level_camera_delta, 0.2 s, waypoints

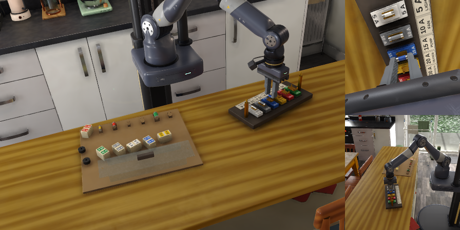R 303 748 1137, 0 100 0, -55 0 84, 23. Base. Camera 823, -5 58 81, 100 9 0

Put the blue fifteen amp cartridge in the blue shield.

R500508500500500499477 B500500500
